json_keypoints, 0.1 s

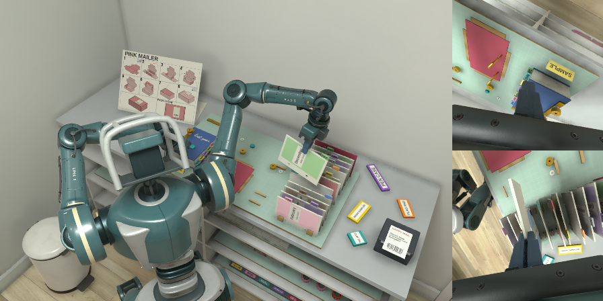R 16 -558 298, 6 15 -99, 35 -93 -12, 3. L 331 -222 146, 9 -41 -91, 76 62 -20, 0. Base. Camera -722 157 1233, 64 -34 -69, -47 -88 1
{"right": {"points": [9.1, -575.4, 416.5, 11.8, -547.3, 299.3, 19.9, -568.5, 296.6]}, "left": {"points": [320.4, -173.1, 255.1, 339.1, -216.1, 144.2, 323.8, -228.4, 148.2]}, "base": [0.0, 0.0, 0.000]}

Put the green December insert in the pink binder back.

{"right": {"points": [25.4, -570.7, 417.7, 37.4, -530.6, 304.8, 42.5, -549.4, 300.4]}, "left": {"points": [320.6, -172.8, 255.1, 339.2, -215.9, 144.3, 324.0, -228.2, 148.3]}, "base": [-0.1, 0.1, 0.000]}
